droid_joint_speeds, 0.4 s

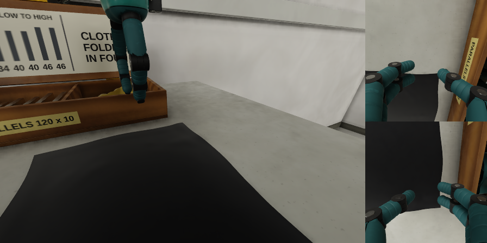R joints 124 54 -96 111 105 -72 79, 435 -75 103, 2 1 -100, 100 0 2, 34, tips 0 -26 145, 12 25 147, -12 25 147. L joints 132 64 -110 115 -69 67 68, 431 148 106, -1 0 -100, 100 1 -1, 34, tips 0 26 146, 12 -25 147, -12 -25 147. Torso joints 440. Base. Head -25 26. Camera 187 -40 159, 81 -38 -44, -42 -91 0

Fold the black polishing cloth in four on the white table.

[0.00, 0.00, 0.00, 0.00, 0.00, 0.00, 0.00, 0.73, 0.000, 0.000, 0.000, 0.000, 0.000, 0.000, 0.000, 0.000, 0.000, 0.00, 0.00, 0.00, 0.00, 0.00, 0.00, 0.00, 0.73, 0.000, 0.000, 0.000, 0.000, 0.000, 0.000, 0.000, 0.000, 0.000, 0.000, 0.000, -0.131, -0.001, 0.00, 0.00]
